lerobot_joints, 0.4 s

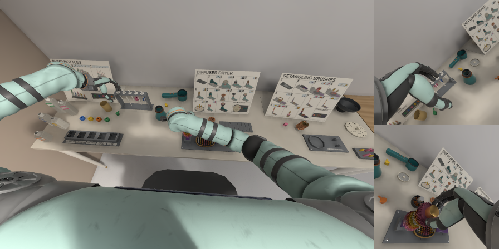R joints 42 6 -62 94 56 -140 148, 400 22 225, 1 -1 -100, 90 -44 1, 32, tips 12 17 104, 20 61 106, 6 61 105. L joints 29 83 -37 103 92 -50 38, 471 379 337, -1 -19 -98, -99 11 -1, 61, tips 13 -3 105, 18 -76 105, 3 -76 105. Torso joints 435. Base. Camera 62 7 772, 52 3 -85, 7 -100 0
{"right_j1.pos": 42.3, "right_j2.pos": 6.3, "right_j3.pos": -61.7, "right_j4.pos": 93.9, "right_j5.pos": 56.2, "right_j6.pos": -140.1, "right_j7.pos": 148.0, "right_grip.pos": 39, "right_thumb_x.pos": 12.0, "right_thumb_y.pos": 16.7, "right_thumb_z.pos": 104.3, "right_index_x.pos": 20.4, "right_index_y.pos": 61.4, "right_index_z.pos": 105.6, "right_middle_x.pos": 5.6, "right_middle_y.pos": 60.8, "right_middle_z.pos": 105.4, "left_j1.pos": 29.1, "left_j2.pos": 82.9, "left_j3.pos": -37.0, "left_j4.pos": 102.8, "left_j5.pos": 92.5, "left_j6.pos": -50.4, "left_j7.pos": 38.0, "left_grip.pos": 75, "left_thumb_x.pos": 12.6, "left_thumb_y.pos": -2.5, "left_thumb_z.pos": 104.7, "left_index_x.pos": 18.2, "left_index_y.pos": -75.8, "left_index_z.pos": 105.4, "left_middle_x.pos": 3.4, "left_middle_y.pos": -75.6, "left_middle_z.pos": 105.2, "t1.pos": 434.9, "forward.pos": 0.0, "left.pos": 0.0, "turn_left.pos": 0.0}

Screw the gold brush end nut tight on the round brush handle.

{"right_j1.pos": 48.8, "right_j2.pos": 17.1, "right_j3.pos": -70.2, "right_j4.pos": 101.6, "right_j5.pos": 52.4, "right_j6.pos": -116.7, "right_j7.pos": 127.1, "right_grip.pos": 40, "right_thumb_x.pos": 13.0, "right_thumb_y.pos": 16.6, "right_thumb_z.pos": 104.3, "right_index_x.pos": 20.3, "right_index_y.pos": 62.2, "right_index_z.pos": 105.6, "right_middle_x.pos": 5.5, "right_middle_y.pos": 61.4, "right_middle_z.pos": 105.4, "left_j1.pos": 29.3, "left_j2.pos": 82.8, "left_j3.pos": -37.1, "left_j4.pos": 102.8, "left_j5.pos": 92.2, "left_j6.pos": -50.5, "left_j7.pos": 38.3, "left_grip.pos": 75, "left_thumb_x.pos": 12.6, "left_thumb_y.pos": -2.6, "left_thumb_z.pos": 104.7, "left_index_x.pos": 18.2, "left_index_y.pos": -76.0, "left_index_z.pos": 105.3, "left_middle_x.pos": 3.5, "left_middle_y.pos": -75.1, "left_middle_z.pos": 105.2, "t1.pos": 435.3, "forward.pos": 0.0, "left.pos": -0.1, "turn_left.pos": 0.0}
